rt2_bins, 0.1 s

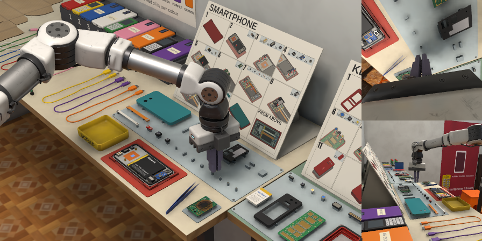R 733 -277 42, 1 1 -100, 88 -48 0, 4. Camera -232 -897 949, 67 49 -56, 57 -82 -5

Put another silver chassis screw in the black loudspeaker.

0 123 135 128 127 128 163 241
